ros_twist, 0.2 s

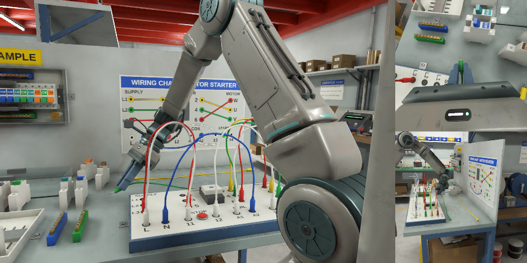R 537 186 50, -5 62 -78, 100 7 -2, 11. Base. Camera -118 289 292, 88 -45 -14, -45 -89 2

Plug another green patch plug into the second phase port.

twist: {linear: {x: -0.055, y: 0.015, z: 0.057}, angular: {x: -1.18, y: 0.00, z: -0.33}}
gripper: {position: 0.000}
cmd_vel: {linear: {x: 0.000, y: 0.000}, angular: {z: 0.00}}
